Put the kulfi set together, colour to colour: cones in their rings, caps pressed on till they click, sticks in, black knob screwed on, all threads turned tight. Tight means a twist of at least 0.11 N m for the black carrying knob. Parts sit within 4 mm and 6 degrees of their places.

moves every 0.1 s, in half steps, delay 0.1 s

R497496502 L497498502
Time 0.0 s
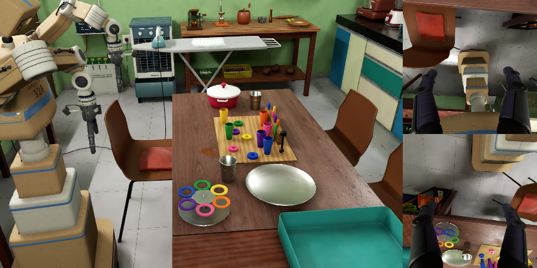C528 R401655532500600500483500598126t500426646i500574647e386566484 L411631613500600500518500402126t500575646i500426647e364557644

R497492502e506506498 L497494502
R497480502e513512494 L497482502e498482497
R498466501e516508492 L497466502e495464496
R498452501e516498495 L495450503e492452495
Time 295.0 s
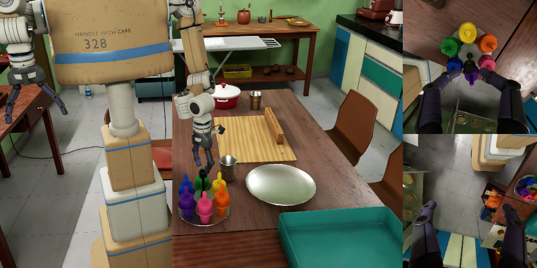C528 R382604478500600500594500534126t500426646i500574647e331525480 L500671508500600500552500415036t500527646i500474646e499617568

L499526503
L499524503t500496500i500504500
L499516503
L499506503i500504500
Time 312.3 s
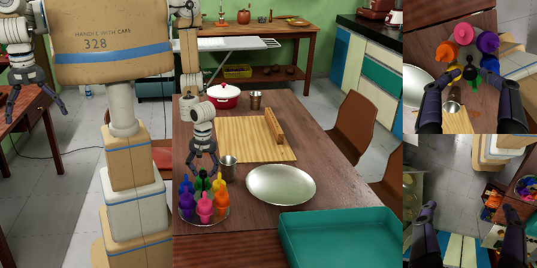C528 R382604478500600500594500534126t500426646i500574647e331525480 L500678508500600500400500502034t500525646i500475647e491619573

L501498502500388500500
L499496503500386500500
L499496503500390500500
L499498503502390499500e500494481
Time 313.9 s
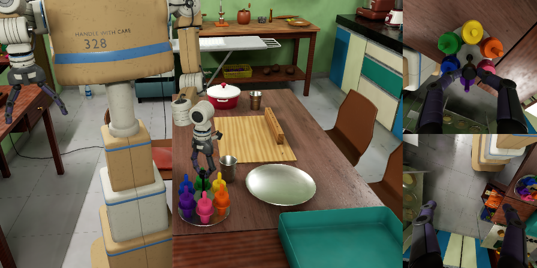C528 R382604478500600500594500534126t500426646i500574647e331525480 L500678508500600500567500426022t500519645i500481646e491617565

L499496503500550500500i500537480
L501496504500580500500
L502496503498598501500t500476489
L501496502498608501500
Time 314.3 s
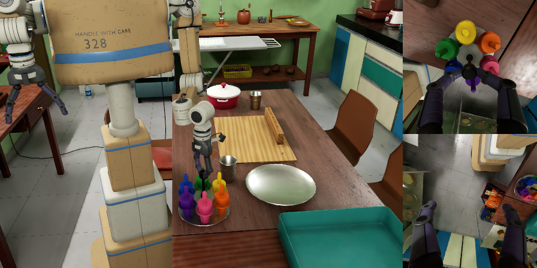C528 R382604478500600500594500534126t500426646i500574647e331525480 L500678508500600500539500408021t500518645i500481646e492618567

L501496502498614501500
L502496503498612501500
L501496502497610499500
L503496501497610499500
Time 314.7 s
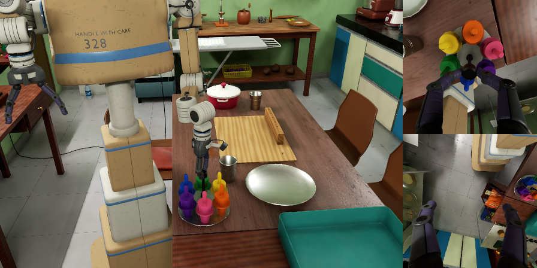C528 R382604478500600500594500534126t500426646i500574647e331525480 L499678508500600501462500408021t500518645i500481646e491619571

L503496501498612501500
L503496501498610501500t500477489i500536481
L503496501498612501500
L502496499498610501500
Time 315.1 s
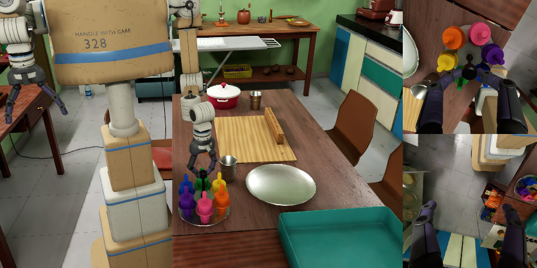C528 R382604478500600500594500534126t500426646i500574647e331525480 L499678508500600501407500462021t500518645i500481646e490620574

L502496499498614501500
L502496499498612501500
L500496500498610501500
L500496500498612501500
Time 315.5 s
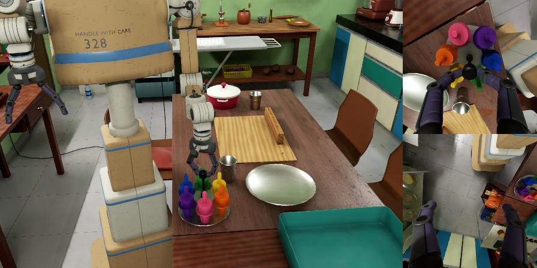C528 R382604478500600500594500534126t500426646i500574647e331525480 L500678508500600501408500539021t500519645i500481646e489620575

L500496500498610501500
L499496498498612501500
L499496498498612501500
L499496498498610501500
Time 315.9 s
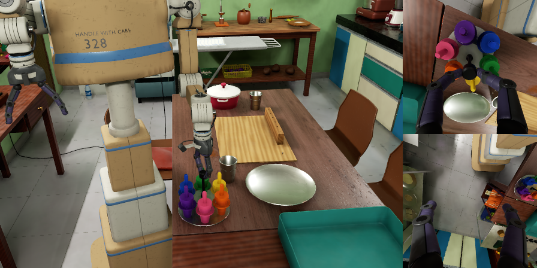C528 R382604478500600500594500534126t500426646i500574647e331525480 L500678508500600500464500593021t500519645i500481646e488620575

L499496498500612500500
L497496499500612500500
L498496501500612500500
L498496501499612503500
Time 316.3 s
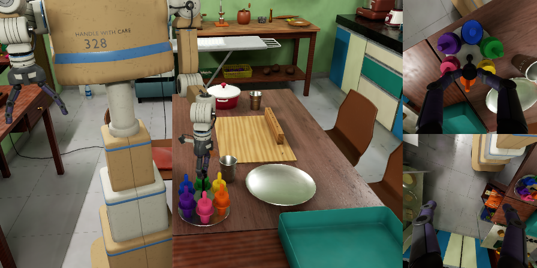C528 R382604478500600500594500534126t500426646i500574647e331525480 L500678508501600500541500591021t500519645i500481646e488620574

L498496501501612502500
L498496501500612500500e506490470
L498496501500610500500
L498496501500610500500i500535482
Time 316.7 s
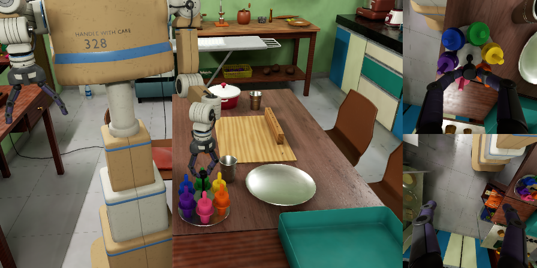C528 R382604478500600500594500534126t500426646i500574647e331525480 L500678508500600500594500533021t500519645i500481646e488619570

L499496503500612500500e507492481
L499496503500612500500e503496491
L499496503500612500500e501498494
L499496503500612500500e502498496
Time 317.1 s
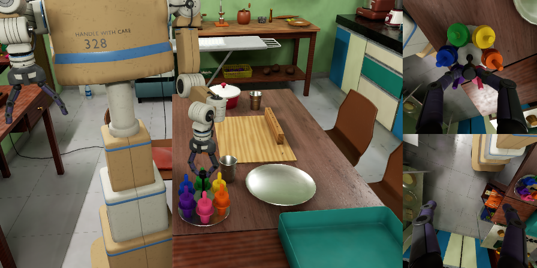C528 R382604478500600500594500534126t500426646i500574647e331525480 L500678508500600500590500456021t500519645i500481646e489618567

L499496503500606500500e502498496
L501496502500592500500e503498498
L501496502500568500500
L502496503500540500500
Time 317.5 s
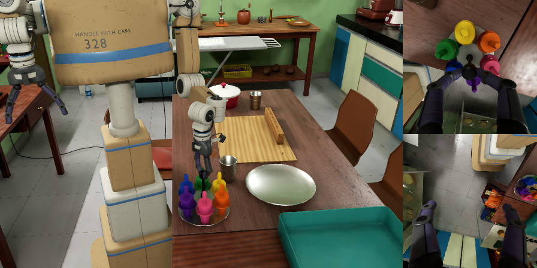C528 R382604478500600500594500534126t500426646i500574647e331525480 L500679508500600500538500407021t500519645i500481646e489618567

L501496502500516500500
L501496502
hold
Lt500483493i500527488
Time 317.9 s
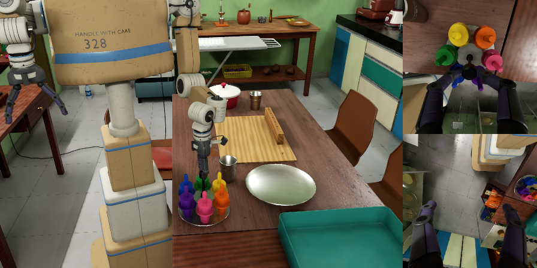C528 R382604478500600500594500534126t500426646i500574647e331525480 L500679508500600501520500402021t500519645i500481646e489617566

Lt500494498i500510497
Lt500501500i500499500
Lt500503500i500497500
Lt500504500i500497500
hold
Lt500501500
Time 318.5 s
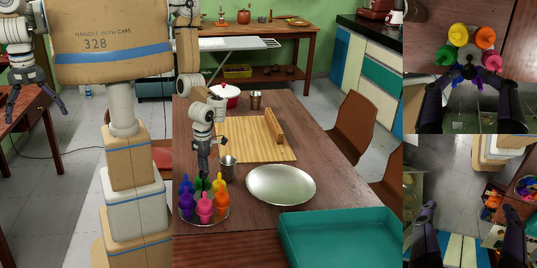C528 R382604478500600500594500534126t500426646i500574647e331525480 L500678508500600500520500402029t500522645i500477647e489617566

hold
Lt500501500i500499500
hold
L501496504498496501500t500502501i500499500
L501496504498476501500
L499498503500450500500
L501498502500422500500
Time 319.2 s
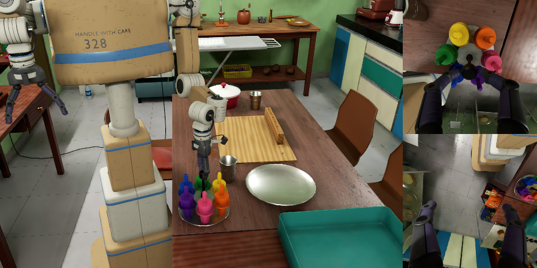C528 R382604478500600500594500534126t500426646i500574647e331525480 L500678508500600500527500404033t500525646i500476647e489617567

L502498503500402500500
L502498503500390500500
L499498503500388500500
L499496503500388500500
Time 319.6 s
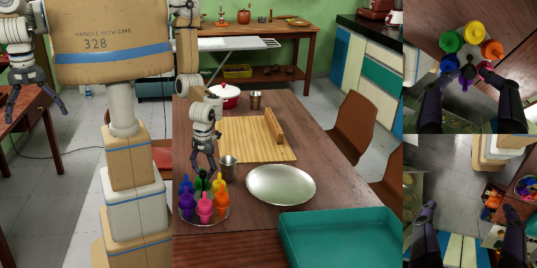C528 R382604478500600500594500534126t500426646i500574647e331525480 L500678508500600500579500439033t500525646i500476647e488619570

L499498503500388500500
L501498502500388500500
L501498502500390500500
L502498503500390500500
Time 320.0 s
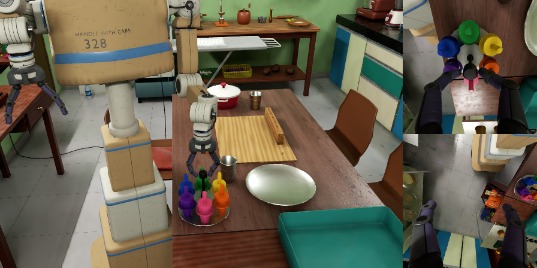C528 R382604478500600500594500534126t500426646i500574647e331525480 L500678508500600500599500515033t500525646i500476647e487620573

L501498504500390500500
L499496503500390500500
L501496502500388500500
L501498502502388499500
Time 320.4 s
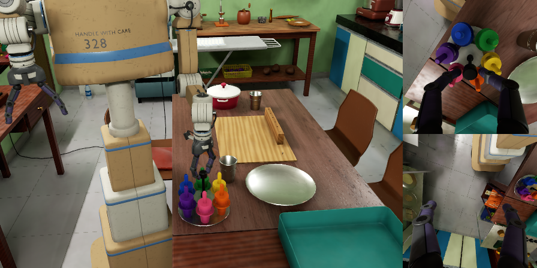C528 R382604478500600500594500534126t500426646i500574647e331525480 L500678508500600500559500581033t500525646i500476647e488620575

L501498502502388499500
L501498502500388500500
L499498503500386500500
L499498503500386500500
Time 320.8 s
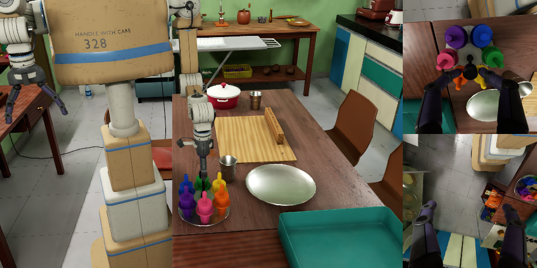C528 R382604478500600500594500534126t500426646i500574647e331525480 L500678508500600500484500599033t500525646i500476647e489620575

L501496502499388498500
L502498503499388498500
L502498503500388500500
L499498503500388500500
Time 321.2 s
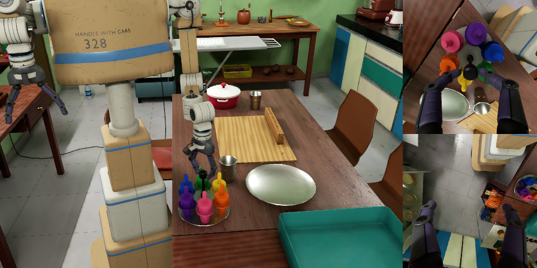C528 R382604478500600500594500534126t500426646i500574647e331525480 L500678508500600500418500557033t500525646i500476647e490620575

L499496503500388500500
L501498502500388500500
L501498502501390502500e501490468
L501498502502390499500
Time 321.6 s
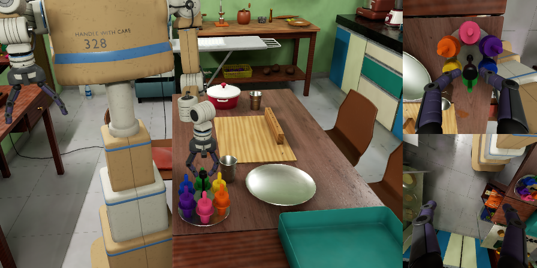C528 R382604478500600500594500534126t500426646i500574647e331525480 L500678508500600500402500481033t500525646i500476647e491619572

L499496503502390499500
L499496503500390500500e500492481
L499496503500388500500e496496491
L501498504502390499500e497498495
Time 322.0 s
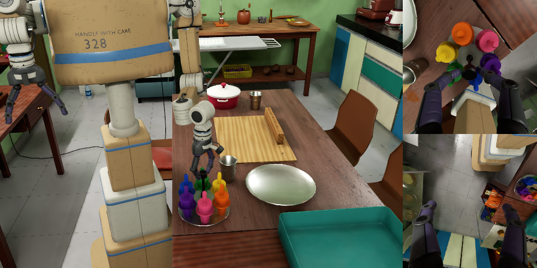C528 R382604478500600500594500534126t500426646i500574647e331525480 L500678508500600500445500417033t500525646i500476647e491618567

L502498503500388500500e498498494
L501498502500386500500e498498494
L501498502500390500500t500494500i500505500e497498492
L499498503500410500500
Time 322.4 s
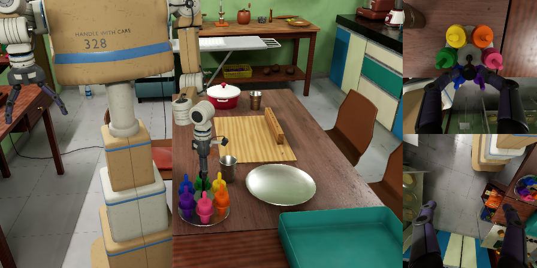C528 R382604478500600500594500534126t500426646i500574647e331525480 L500678508500600500521500402033t500525646i500476647e491617567

L499496503500430500500t500494500i500505500e497498492
L499496503500462500500t500497499i500505499
L501496504500486500500t500487494i500520492
Lt500479489i500532484
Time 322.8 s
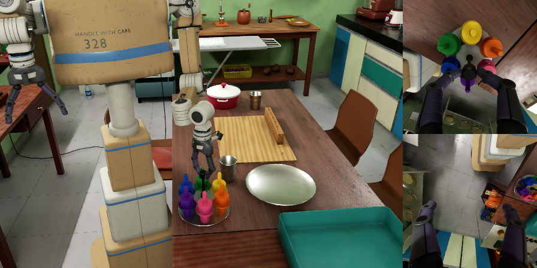C528 R382604478500600500594500534126t500426646i500574647e331525480 L500678508500600500566500425026t500520647i500478647e491617566

L501496502t500477489i500533483
L501496502500504500500t500477489i500534483
L501496502500526500500t500475488i500537480
L499496503500552500500t500475487
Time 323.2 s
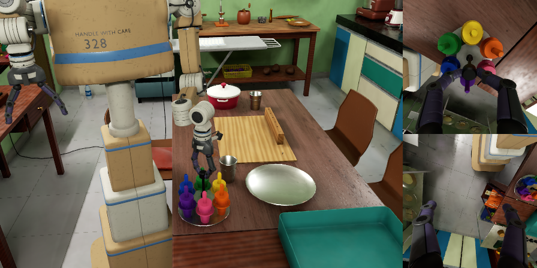C528 R382604478500600500594500534126t500426646i500574647e331525480 L500679508500600500566500425022t500519645i500480646e491617566

L499496503498582501500
L501496502498602501500
L501494502498614501500
L502494503500616500500t500474487i500538478
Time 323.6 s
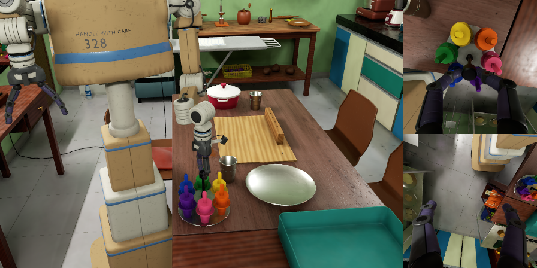C528 R382604478500600500594500534126t500426646i500574647e331525480 L500679508500600500519500402022t500518645i500480646e491618569

L501496502498616501500
L501496502498612501500
L502494503497596499500
L502496503497572499500
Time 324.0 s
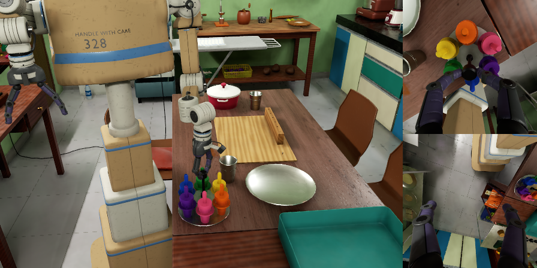C528 R382604478500600500594500534126t500426646i500574647e331525480 L500679508500600501441500419022t500518645i500480646e491619572

L501496502498542501500
hold
hold
hold
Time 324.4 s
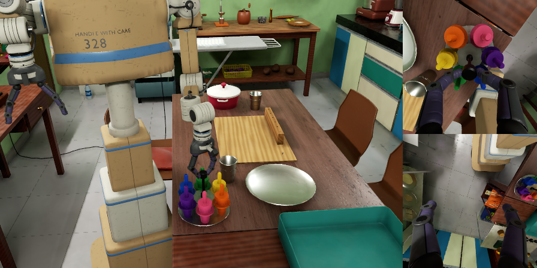C528 R382604478500600500594500534126t500426646i500574647e331525480 L499679508500600500417500444022t500519645i500480646e490620574

L502494503500524500500
L502494503500554500500
L501496502498584501500
L501496502498604501500
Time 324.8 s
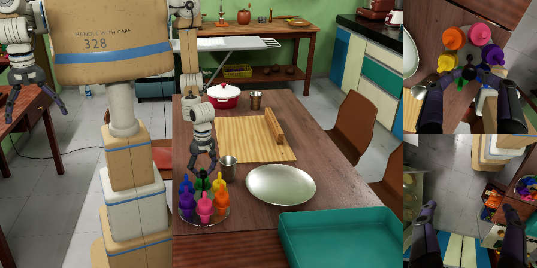C528 R382604478500600500594500534126t500426646i500574647e331525480 L500679508500600500409500459022t500519645i500480646e490620574

L502496503498616501500
L503496501500616500500
L503496501500618500500
L503496501498614501500i500539478
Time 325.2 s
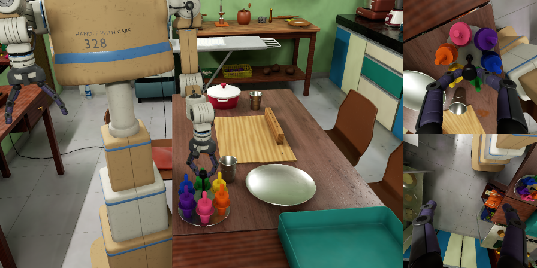C528 R382604478500600500594500534126t500426646i500574647e331525480 L499679508500600500406500534022t500519645i500480646e489620575

L501496502498598501500
L501496502498576501500t500473486i500539477
L503496501500544500500
hold
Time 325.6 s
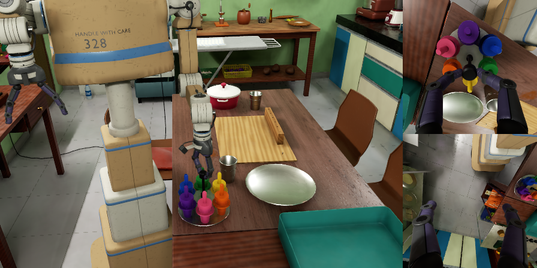C528 R382604478500600500594500534126t500426646i500574647e331525480 L500679508500600500449500586022t500519645i500480646e488620576

hold
L500494500500524500500
L500494500498554501500
L503496501498584501500
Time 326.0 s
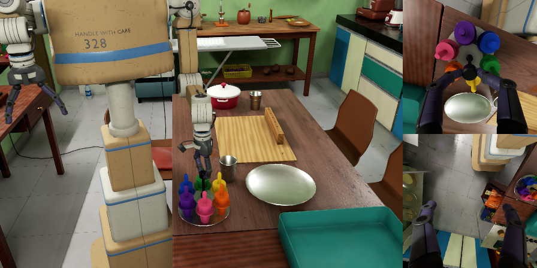C528 R382604478500600500594500534126t500426646i500574647e331525480 L500679508500600500461500592022t500519645i500480646e488620575

L501496502500604500500
L500494500500616500500
L500496500500618500500
L500496500500616500500
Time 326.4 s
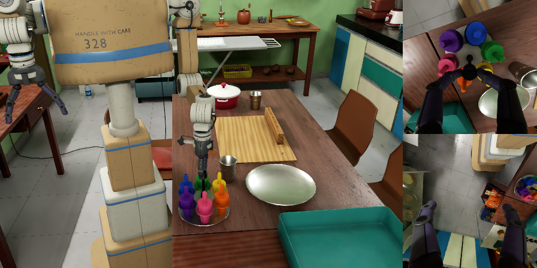C528 R382604478500600500594500534126t500426646i500574647e331525480 L500679508500600500528500596022t500519645i500480646e488620574

L500496500500614500500
L500494500500596500500e504492473
L500494500498574501500
L500496500501542502500
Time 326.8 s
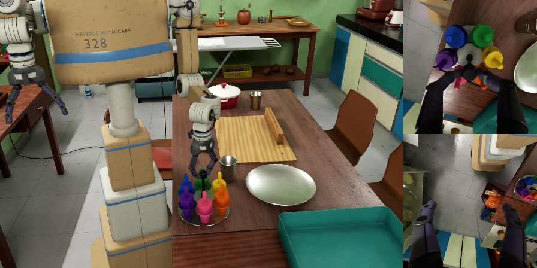C528 R382604478500600500594500534126t500426646i500574647e331525480 L500679508501600500587499550022t500519645i500480646e488619571

L498494501501516502500
L498494501500502500500
hold
hold
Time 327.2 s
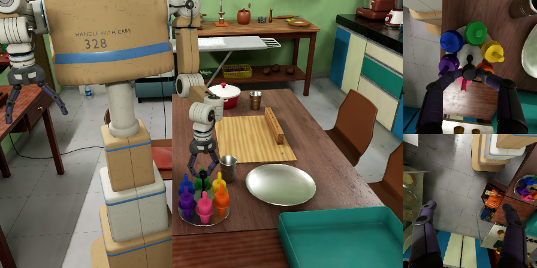C528 R382604478500600500594500534126t500426646i500574647e331525480 L500679508500600500595500533022t500519645i500480646e488618569

L498496501500524500500
L498496501500554500500
L498494501498584501500
L499494503498604501500e506494484
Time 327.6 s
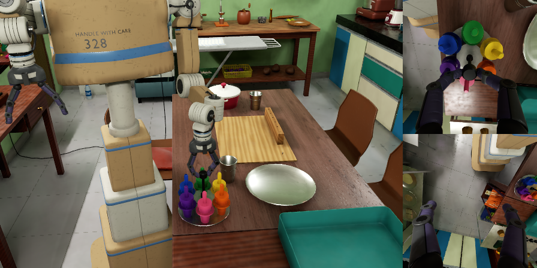C528 R382604478500600500594500534126t500426646i500574647e331525480 L500679508500600500599500516022t500519645i500480646e489618568

L501496502500614500500e505496490
L499496503500616500500e503498493
L499494503500616500500e501498494
L499496503500612500500t500472486i500540476e502498496
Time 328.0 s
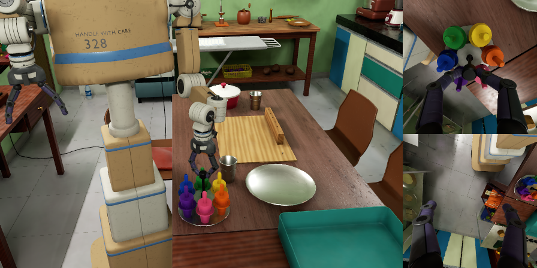C528 R382604478500600500594500534126t500426646i500574647e331525480 L500679508500600500581500442022t500519645i500480646e489618567

L499496503500596500500
L499494503500574500500e502498496
L501494502500540500500
hold
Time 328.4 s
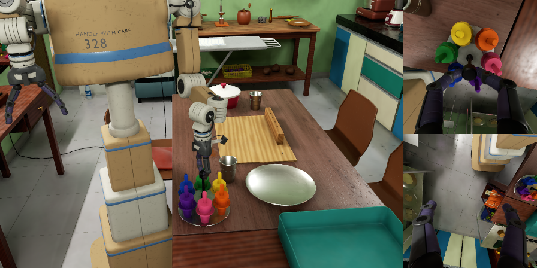C528 R382604478500600500594500534126t500426646i500574647e331525480 L500679508500600501526501404022t500519645i500480646e489617566

hold
hold
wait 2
L499492503
hold
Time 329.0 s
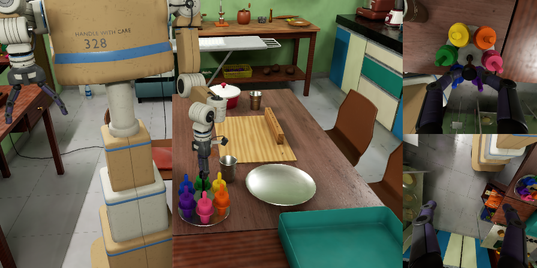C528 R382604478500600500594500534126t500426646i500574647e331525480 L500679508500600501521501402022t500519645i500480646e490617567

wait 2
Lt500486494i500522491
Lt500499500i500501500
Lt500502500i500498500
Lt500503500i500497500
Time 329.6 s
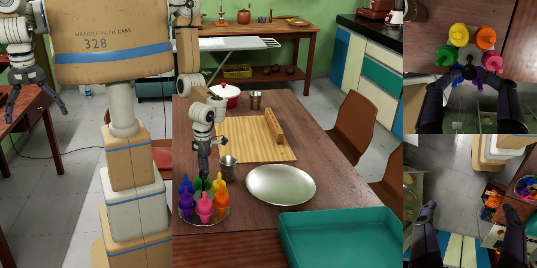C528 R382604478500600500594500534126t500426646i500574647e331525480 L500679508500600500521500402025t500520646i500479646e489617567

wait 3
Lt500501500
Lt500502500i500499500
hold
L501498502498488501500
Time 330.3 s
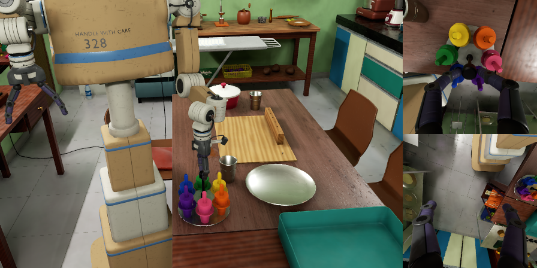C528 R382604478500600500594500534126t500426646i500574647e331525480 L500678508500600500521500402031t500524645i500476646e489617566

L501498502500464500500t500501500i500499500
L501498504500434500500t500501501
L501496504500410500500
L499496503499394498500
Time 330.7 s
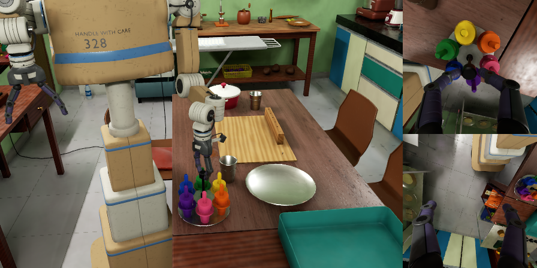C528 R382604478500600500594500534126t500426646i500574647e331525480 L500678508500600500551500414033t500525646i500475646e488618568

L499498503500388500500
L502498503500388500500
L501498502500388500500
L499498503500386500500
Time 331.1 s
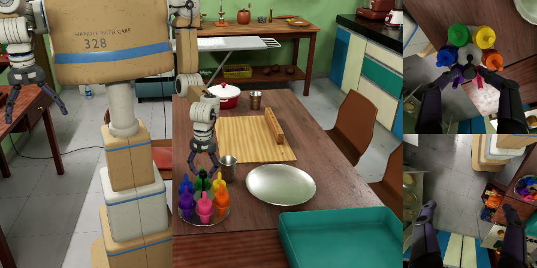C528 R382604478500600500594500534126t500426646i500574647e331525480 L500678508500600500597500476033t500525646i500475646e487619572

L501496502500386500500
L501498502500386500500
L501498502500388500500
L499498503500386500500
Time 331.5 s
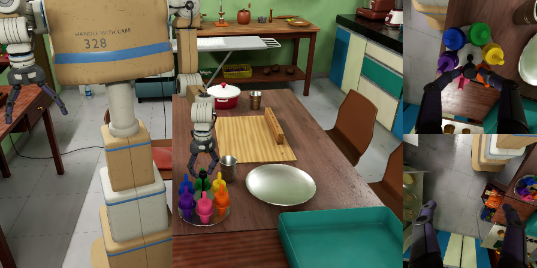C528 R382604478500600500594500534126t500426646i500574647e331525480 L500678508500600500584500554033t500525646i500475646e488620574

L499496503502388499500
L499498503502386499500
L501498502499388498500
L501498502499390498500
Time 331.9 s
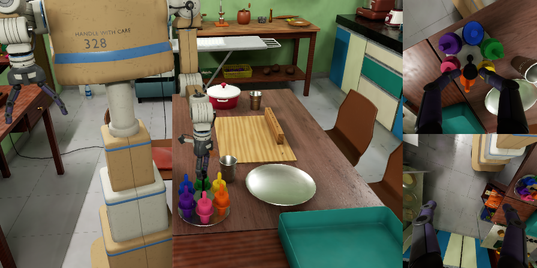C528 R382604478500600500594500534126t500426646i500574647e331525480 L499678508500600500520500598033t500525646i500475646e488620575

L499496503500388500500
L499496503500388500500
L502498503500388500500
L502498503500388500500
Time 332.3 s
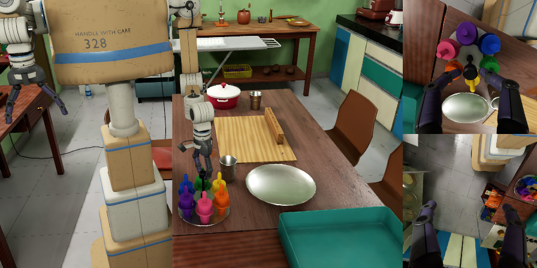C528 R382604478500600500594500534126t500426646i500574647e331525480 L499678508500600500443500582033t500525646i500475646e490620575

L501498502500388500500
L499498503500386500500
L499498503500386500500
L499498503502388499500
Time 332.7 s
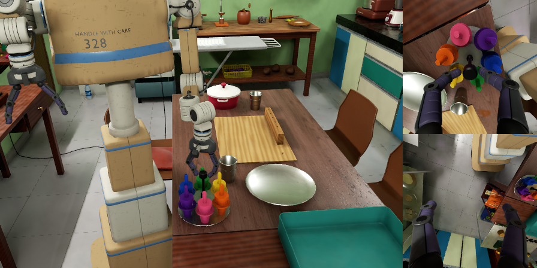C528 R382604478500600500594500534126t500426646i500574647e331525480 L500678508500600500402500517033t500525646i500475646e491619573

L501496502502386499500
L501496502500400500500t500494500i500504500
L501498502500418500500
L499498503500446500500t500494500
